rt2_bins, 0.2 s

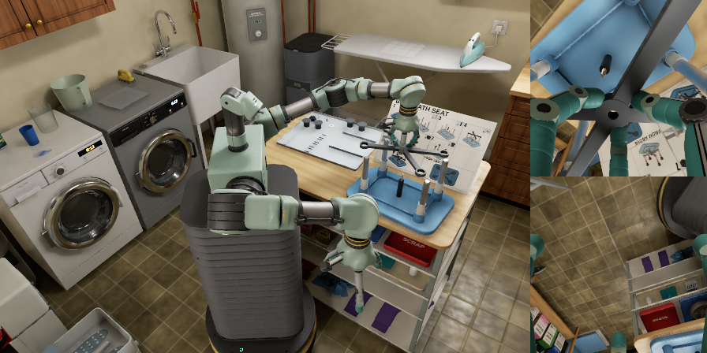R 335 -457 1111, 0 0 -100, 0 100 0, 142, tips 0 -82 147, 71 41 147, -71 41 147. L 615 135 1084, -1 -1 -100, -66 75 0, 30, tips 0 21 145, 21 -12 146, -21 -12 145. Base. Camera 188 -1056 1952, -6 78 -63, 100 1 -9

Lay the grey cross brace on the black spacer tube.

0 128 128 128 128 128 128 0 128 128 128 128 128 128 128 128 128 130 120 125 127 127 135 228 128 128 128 128 128 128 128 128 128 128 128 128
